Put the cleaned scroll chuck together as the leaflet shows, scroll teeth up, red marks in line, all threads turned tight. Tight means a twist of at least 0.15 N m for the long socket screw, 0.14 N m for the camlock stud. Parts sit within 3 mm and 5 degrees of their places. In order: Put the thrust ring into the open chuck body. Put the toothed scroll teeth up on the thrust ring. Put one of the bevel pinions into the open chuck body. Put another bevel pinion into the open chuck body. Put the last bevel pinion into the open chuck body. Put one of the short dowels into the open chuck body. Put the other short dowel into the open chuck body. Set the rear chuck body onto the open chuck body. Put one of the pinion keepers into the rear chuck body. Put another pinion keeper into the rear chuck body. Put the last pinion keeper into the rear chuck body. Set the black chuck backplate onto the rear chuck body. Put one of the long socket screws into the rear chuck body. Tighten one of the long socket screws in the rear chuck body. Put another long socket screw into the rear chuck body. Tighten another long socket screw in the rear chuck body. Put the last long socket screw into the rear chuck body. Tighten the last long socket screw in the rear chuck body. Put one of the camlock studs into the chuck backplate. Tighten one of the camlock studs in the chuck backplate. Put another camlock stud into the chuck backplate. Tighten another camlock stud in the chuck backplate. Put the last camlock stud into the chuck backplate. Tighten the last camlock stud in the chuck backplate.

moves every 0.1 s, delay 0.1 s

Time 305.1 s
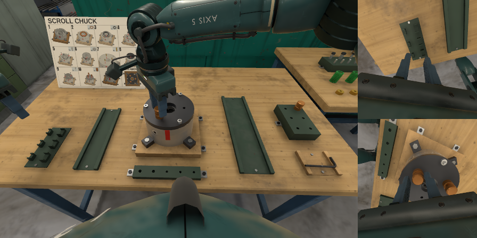C547 R485577331500600500420500561032e554510305 L390578326500600500586500448029e367537256 E502547

R500500500500439501500
R500500500500440501500
R500500500500439500500
R500500500500440500500
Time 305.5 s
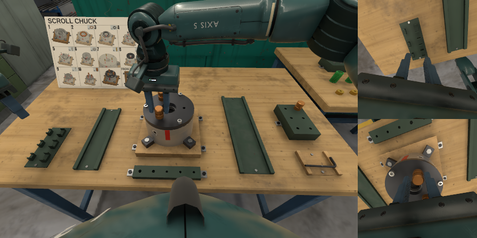C547 R485577331500600500403500476032e555514306 L390578326500600500586500448029e367537256 E502547

R500499500500440500500
R500500500500439501500
R500500500500439500500
R500500500499439500500e500505501
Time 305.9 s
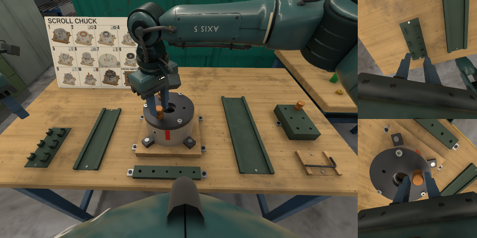C547 R485577331500600500447500415032e556518307 L390578326500600500586500448029e367537256 E502547

R500500500499439500500
R500500500500440501500
R500500500500439501500
R500500500500440500500
